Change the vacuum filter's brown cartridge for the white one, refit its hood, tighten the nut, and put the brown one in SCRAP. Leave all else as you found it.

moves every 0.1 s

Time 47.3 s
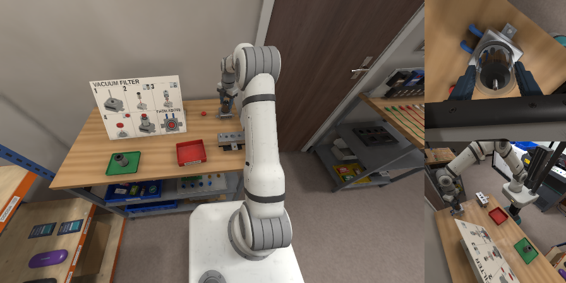C552 R522642427500600500569500428055e527545342

R500475500
R500460499
R500452499
R499444496500498500500
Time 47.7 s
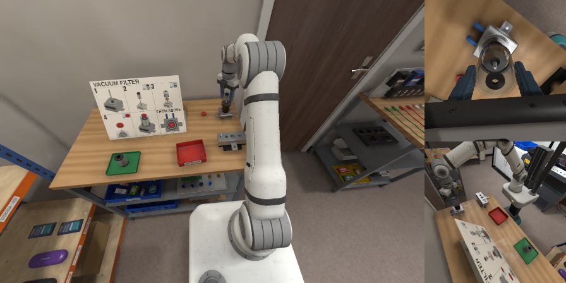C552 R522626427500600500569500428055e527540337

R497445489500496500500
R492459471500494500500
R488480454500492500500
R487505448500492500500
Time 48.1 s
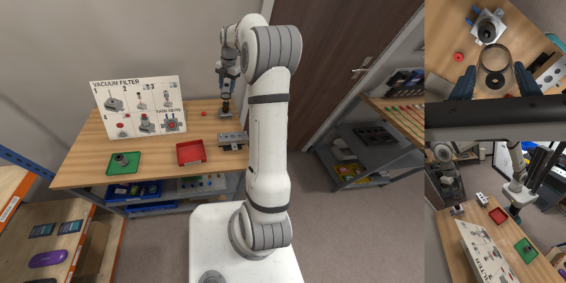C552 R518610415500600501575500434055e526529324

R488526454499492500500
R492546471499492500500
R496556487499492500500
R499559496499495500500
